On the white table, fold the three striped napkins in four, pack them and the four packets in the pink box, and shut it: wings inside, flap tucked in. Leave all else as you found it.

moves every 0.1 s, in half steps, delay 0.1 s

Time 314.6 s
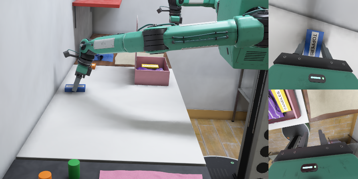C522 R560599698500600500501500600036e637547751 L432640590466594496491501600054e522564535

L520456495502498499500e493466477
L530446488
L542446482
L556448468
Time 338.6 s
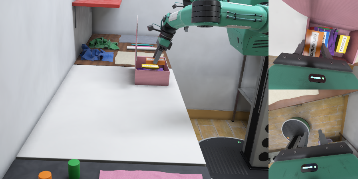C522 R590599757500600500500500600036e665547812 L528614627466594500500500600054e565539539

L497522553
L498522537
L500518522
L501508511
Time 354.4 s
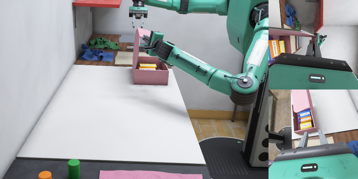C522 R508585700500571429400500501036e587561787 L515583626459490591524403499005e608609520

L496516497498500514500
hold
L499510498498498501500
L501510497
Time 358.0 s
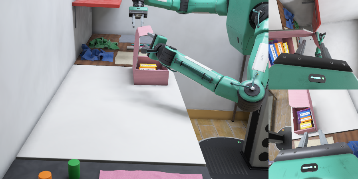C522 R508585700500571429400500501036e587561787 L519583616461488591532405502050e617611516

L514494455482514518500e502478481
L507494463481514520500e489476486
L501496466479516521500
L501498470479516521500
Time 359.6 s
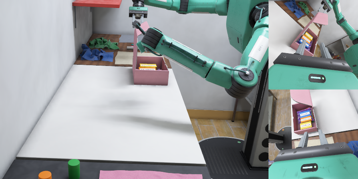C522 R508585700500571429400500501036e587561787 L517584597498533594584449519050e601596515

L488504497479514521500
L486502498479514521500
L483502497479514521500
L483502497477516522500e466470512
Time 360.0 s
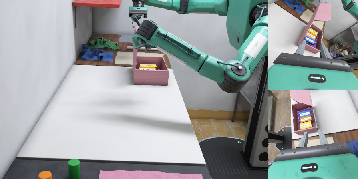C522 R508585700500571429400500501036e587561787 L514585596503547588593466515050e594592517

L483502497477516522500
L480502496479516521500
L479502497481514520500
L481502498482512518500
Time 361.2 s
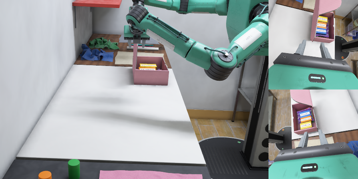C522 R508585700500571430400500500036e586561787 L505586595502571570600497500047e583583523

R486512489506496504500 L504510518493498504500
R485518483511496504500 L505514524491496504500
R487526478511496504500 L504520531489496505500
R495532471511496504500 L503528534489496505500
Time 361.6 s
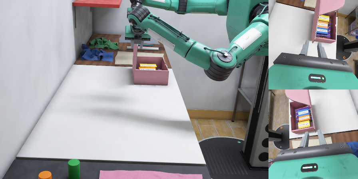C522 R505588698500574433400498498030e583561784 L505589599499574567600500502030e583583523

R500536469510498502500 L500532536491498504500
R502534468507500501500 L500534531494498501500
R502530472 L500532527
R502524477 L502526523
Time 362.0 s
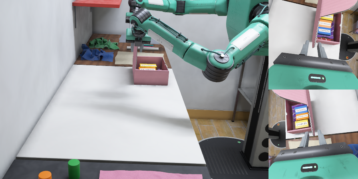C522 R504596692501579438400497496030e579563779 L505596606496579562600502504030e582586526

R503520483 L502520517
R504514489 L501514511
R502506495
hold
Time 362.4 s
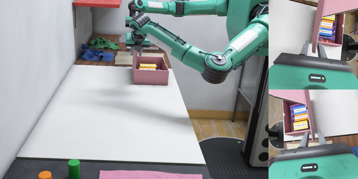C522 R504601688500579438400497496030e578566777 L505601610496579562600502504030e581588528

R502498499
hold
R502498499500500500476 L503498501500500500477
hold
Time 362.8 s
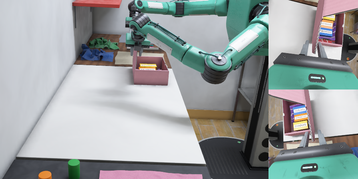C522 R503601687500579438400497496030e578566777 L505601610496579562600502504027e581588528

hold
L502498499501500502497
hold
L502498499500500500504
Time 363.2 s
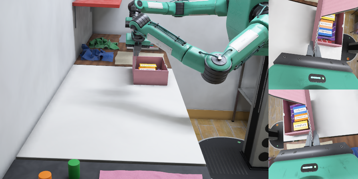C522 R503601687500579438400497496003e578566777 L505601610495579562600503504003e581588528

hold
hold
hold
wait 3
R504498500500504500500e501494502 L504498500500496500500
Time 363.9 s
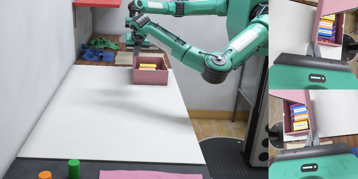C522 R503601687500579438400497496003e578566777 L505601610496579562600502504003e581588528

R506498499500508500500 L504498500500492500500
R509498500500514500500 L507498501501488502500
R509498500500518500500 L509498500501484502497
R509498500498522501500 L512498501500478500500
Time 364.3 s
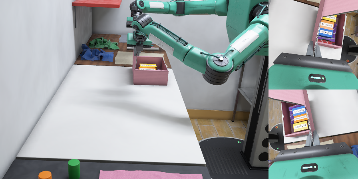C522 R505601687495579439400497505003e580564780 L506601610490578561599503513003e583589526

R511498499498526501500 L512498501500474500505
R513498500500528500500 L511498504500472500504
R513498498500528500500 L511498504500472500500
R510496497498528501500 L511498504502472499497
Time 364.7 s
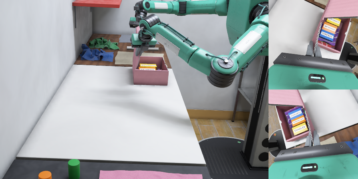C522 R507601687483578441403498525004e584564784 L507601611478578558595503532005e587590523

R511496495498528501500 L511498504502472499500
R511498495498528501500e506486508 L511498504502472499504
R511498495498528501500e506488508 L512498505500472500500e507500492
R511496495500528500500 L512498505502472499500
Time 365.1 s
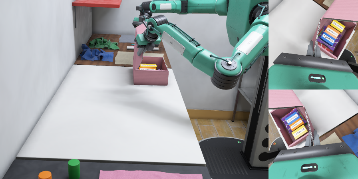C522 R508601686472578444409498542005e586562786 L509601611468578554587502549004e589591521

R511496495500528500500 L510498506502472499497
R510498493498528501500 L510500506500472500500
R508498494498528501500 L511500508500472500500
R508498494500528500500 L511498508502472499504
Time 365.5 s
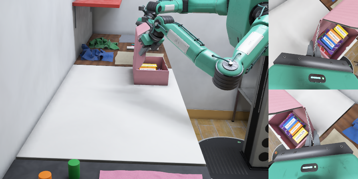C522 R510601685461578450420498560004e587561787 L511601612457578546575502566003e590591520

R510498493500528500500 L509498509502472499500
R509498491498528501500 L507498510500472500500
R509498491498528501500 L509500509500474500500
R509498491500528500500 L509500509500474500500
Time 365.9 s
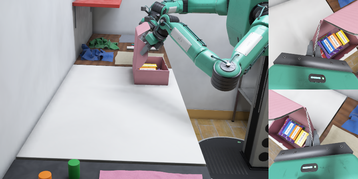C522 R511601684451577459434499575004e587561787 L512601614448578536559502581004e589593522

R508498489500528500500e480498481 L507500510500472500500
R506498490500528500500 L507500510500472500500
R506498490500528500500 L507500510500472500500
R506498490500528500500 L505498511500472500500
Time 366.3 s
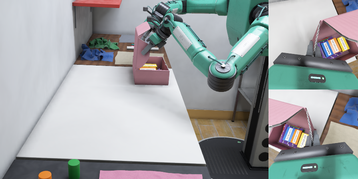C522 R513601682444577470451499587004e583562784 L513601616442577526541501591004e587595526

R506498490500528500500 L505498511500472500500
R506498490500528500500 L505500511500472500500
R505498488500528500500 L505500511500472500500
R505498488500528500500 L505498511500474500500
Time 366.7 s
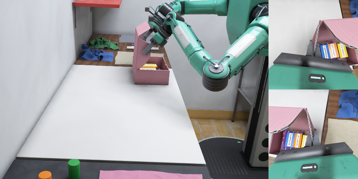C522 R513601681439577482471499596003e579563779 L514601618438577513521500598004e583598533

R505500488499528498500 L503498512500474500500
R505500488499528498500 L503500512500472500500e478502537
R503500488500528500500 L502498513500472500500
R503498488500524500500 L501498511502478499500
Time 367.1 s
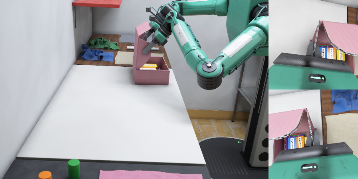C522 R514601679436577495492500600003e574565772 L514601620436577500500500600004e579599540

R504500489500518500500 L503500510502482499500
R503500492500514500500 L504500507500486500500
R502500495499510498500 L504500507499490498500
hold
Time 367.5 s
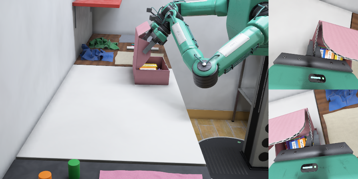C522 R514601677436577503506500600003e570566766 L514601621436577492487499599004e576600546

hold
hold
R505500497501498502500 L504500503499502503500
R508502498501498506500 L505502502500502504500
R511504499500500509500e503502505 L510504502500502509500
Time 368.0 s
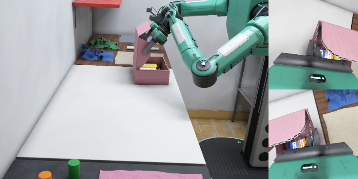C522 R514601677435576504507500600004e569566766 L514601621436576491485499599004e576600547

R513506498499500512500 L512506503499502512500
R514506497501498515500 L514506502499502516500
R517508498500498518500 L517508503500502518500
R517510498498498519500 L517510503498502519500
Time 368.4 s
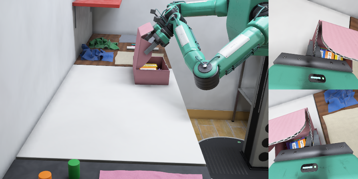C522 R516602677429570504507501600004e570567766 L516602621429570491485498599004e578602545

R517512498498498519500 L517512503498502519500
R517512498501498520500 L517514503498502519500
R517514498501498520500 L515514504498502519500
R514514497500498518500 L514514502498502519500e517510485
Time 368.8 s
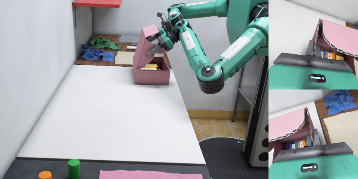C522 R519604677419558504507503600004e572572768 L519604621420559490486497599004e582605542

R514516497500498518500 L514514502499502521500e519508484
R514516497501498520500 L514516502499502521500
R514518497501498520500e506520499 L515516504498502519500
R513518498500498518500e506518499 L512516503498502519497
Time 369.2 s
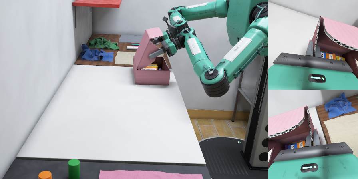C522 R522607677410544503506505600004e574577768 L522607621411544490486495599004e587608539

R513518498500498518500e506520499 L512516503498502519500
R511518499501498520500 L511518504498502519500
R511518499501498520500 L511518504500502518504
R510516497501498520500 L511518504500502518500
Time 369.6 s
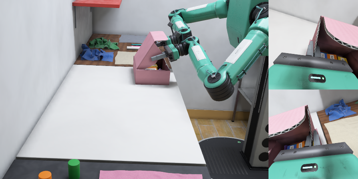C522 R524610677405531503505506600004e575581768 L524609621405531489487494599003e590611538

R510516497500498518500 L511518504499502516500
R510516497501500515500 L507516501500502513500
R508516498500500513500 L507514501500502513497
R505512497501498511500e500508496 L504512500498502510500e505500496
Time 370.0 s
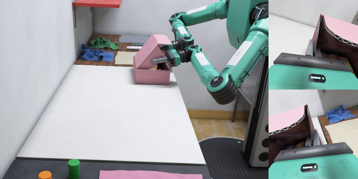C522 R526613678401516503505508600004e577587767 L526613622402517489488492599004e595614536

R504510498501498506500 L504508503499502507500
L504506503499502503504
hold
R501502497502498499500 L501502502
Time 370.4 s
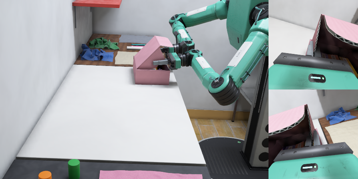C522 R526614678401512503504509600004e577587766 L527614622401511489488492599004e595614536

hold
L500500500499502498497
hold
L500500500499500498500
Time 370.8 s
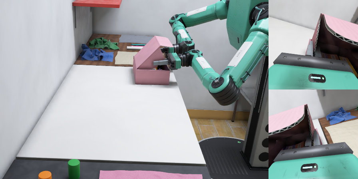C522 R526614678401512503504509600004e577587766 L527614622401511490489492599004e595614536

L501500502502500499504
hold
L501500502499502498500
hold
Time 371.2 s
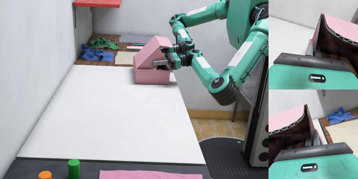C522 R526614678401512503504509600004e577587766 L527614622401512489488492599004e595615536

hold
R502502499506496499500 L501500497496504500500
R503502501509492500500 L501500497494508501497
R502502504511490499500 L501500497493510499500
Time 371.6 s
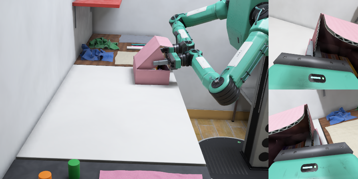C522 R526614678401511501502507600004e577586768 L527614621401512491490494599004e595613534

R501502502509490500500 L502498499493510499503
R501502502506494499500 L502500499
R502502499
hold
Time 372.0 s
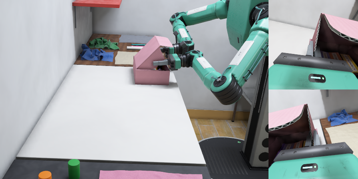C522 R527614678401511497498502600004e578585770 L527614621401512495495498600003e596612532

hold
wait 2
L503500501500500500515
hold
R502502499502498499495
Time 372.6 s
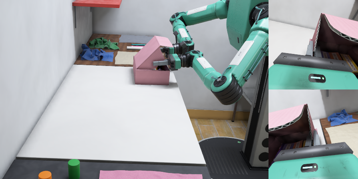C522 R527614678401511497497502600003e578585770 L527615621401512495495498600018e596612532

R502500499
hold
hold
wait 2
L512496501
